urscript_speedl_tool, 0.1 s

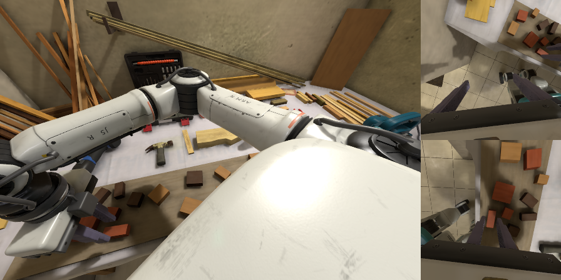R -258 399 87, 0 100 0, -16 0 99, 33. L -415 240 -144, 0 100 1, 68 0 73, 128. Base. Camera 465, 0 71 70, 100 0 0

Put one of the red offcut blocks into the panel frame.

speedl(in_tool([-0.012, 0.003, 0.044, 0.00, 0.00, 0.04]), a=5) # right
rq_move(189) # right
speedl(in_tool([0.000, 0.000, 0.000, 0.00, 0.00, 0.00]), a=5) # left
rq_move(0) # left
set_base([0.000, 0.000, 0.00])
